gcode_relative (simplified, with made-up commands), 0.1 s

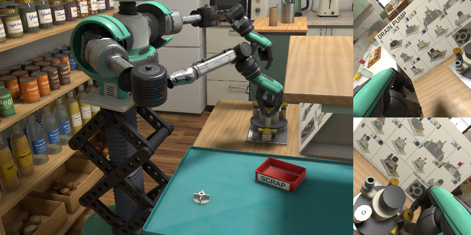R 570 -74 94, -1 -2 -100, 98 17 -1, 8, tips 15 29 124, 16 60 124, 7 45 63, -10 42 57, -22 42 51. L 500 184 172, 1 0 -100, -100 -7 -1, 18, tips 15 -23 124, 15 -70 125, 6 -44 75, -10 -40 66, -21 -39 59. Base. Camera 685 -1207 558, -33 86 -39, 94 34 -5

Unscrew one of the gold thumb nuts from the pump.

T1 G91 G1 X0.1 Y0.9 Z0.1 A0.1 B0.1 C10.4 S0.0
T2 G91 G1 X0.0 Y0.0 Z0.0 A0.0 B0.0 C0.0 S18.2
